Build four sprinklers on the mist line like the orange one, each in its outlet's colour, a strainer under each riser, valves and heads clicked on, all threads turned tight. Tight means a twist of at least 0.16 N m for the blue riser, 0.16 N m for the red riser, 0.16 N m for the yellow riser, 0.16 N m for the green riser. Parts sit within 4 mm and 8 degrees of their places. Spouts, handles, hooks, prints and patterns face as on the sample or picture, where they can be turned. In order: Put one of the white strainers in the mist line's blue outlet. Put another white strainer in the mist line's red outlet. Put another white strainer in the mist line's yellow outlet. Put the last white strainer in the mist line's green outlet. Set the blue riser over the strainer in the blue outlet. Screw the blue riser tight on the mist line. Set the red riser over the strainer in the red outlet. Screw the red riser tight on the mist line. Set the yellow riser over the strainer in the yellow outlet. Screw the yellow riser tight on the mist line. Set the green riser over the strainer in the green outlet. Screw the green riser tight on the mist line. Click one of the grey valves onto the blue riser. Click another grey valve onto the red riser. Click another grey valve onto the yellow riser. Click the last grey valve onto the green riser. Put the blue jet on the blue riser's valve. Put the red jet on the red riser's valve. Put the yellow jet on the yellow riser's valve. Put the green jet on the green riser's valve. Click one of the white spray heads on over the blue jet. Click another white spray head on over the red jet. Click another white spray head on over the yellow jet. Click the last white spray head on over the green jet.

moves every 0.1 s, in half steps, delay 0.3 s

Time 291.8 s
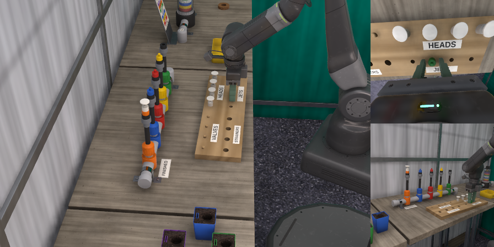C538 R536759616500600500510500600034e590631585

R500496500
R500480500500500500493
R497460500500500500504
R476440506
R453428511
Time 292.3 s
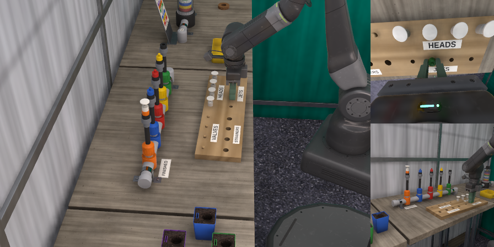C538 R536758616500600500510500600019e590631585

R435424514
R428426515
R427428516
R428426515
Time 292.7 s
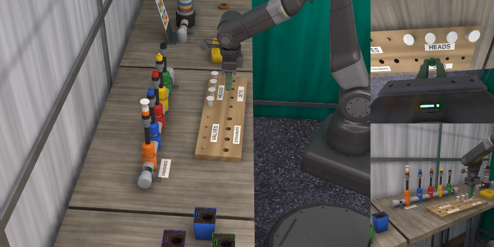C538 R531747617500600500510500600018e594629584

R428426515
R428428515
R427430516
R427428516
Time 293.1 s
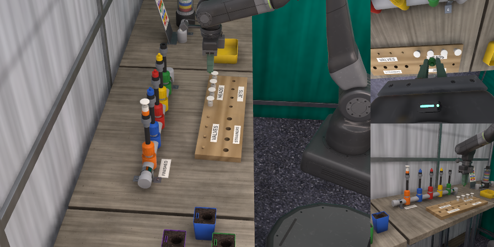C538 R515731620501600500510500600018e590631585

R424434516
R421442515
R424464516
R431486515
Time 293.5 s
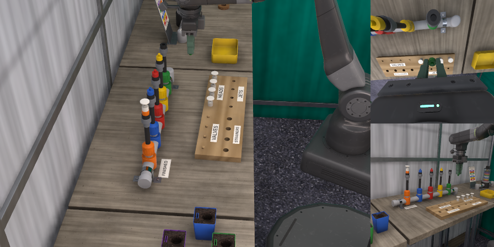C538 R499715624501600500510500600018e581635587

R451502512
R472510506
R490506503
R500502500
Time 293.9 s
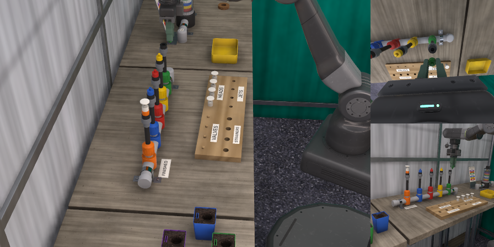C538 R482707627501600500510500600018e567644590

hold
hold
hold
hold
